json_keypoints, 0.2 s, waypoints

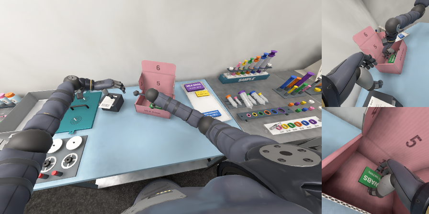R 615 -160 878, 0 0 -100, 83 -55 0, 34, tips 15 13 124, 15 80 125, 6 45 63, -10 43 56, -22 42 51. L 664 57 1003, -1 -46 -89, -8 89 -46, 53, tips 15 -13 124, 21 -81 125, 4 -81 125, -12 -81 121, -28 -83 109. Base. Head -19 50. Camera 123 -25 1453, 61 -21 -76, -33 -94 0
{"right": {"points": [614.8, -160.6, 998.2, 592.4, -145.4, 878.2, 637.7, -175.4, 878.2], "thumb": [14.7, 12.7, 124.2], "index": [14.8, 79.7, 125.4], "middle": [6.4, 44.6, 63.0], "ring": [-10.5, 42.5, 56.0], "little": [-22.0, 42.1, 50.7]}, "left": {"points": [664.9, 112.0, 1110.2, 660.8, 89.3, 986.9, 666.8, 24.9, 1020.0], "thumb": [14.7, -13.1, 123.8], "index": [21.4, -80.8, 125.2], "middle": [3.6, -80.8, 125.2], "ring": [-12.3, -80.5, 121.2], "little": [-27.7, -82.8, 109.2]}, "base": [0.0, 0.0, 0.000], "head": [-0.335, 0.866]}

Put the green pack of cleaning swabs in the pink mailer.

{"right": {"points": [614.8, -161.0, 997.4, 589.9, -144.3, 877.4, 639.6, -177.3, 877.4], "thumb": [14.6, 8.2, 124.1], "index": [14.8, 83.6, 125.6], "middle": [6.4, 44.6, 62.9], "ring": [-10.7, 42.8, 55.9], "little": [-20.9, 40.3, 52.0]}, "left": {"points": [665.3, 110.6, 1110.6, 661.4, 88.9, 987.2, 667.5, 24.4, 1019.7], "thumb": [14.3, -13.5, 123.8], "index": [21.5, -80.6, 125.1], "middle": [3.6, -81.4, 125.1], "ring": [-12.4, -81.5, 121.2]}, "base": [0.5, 0.0, 0.001], "head": [-0.333, 0.866]}
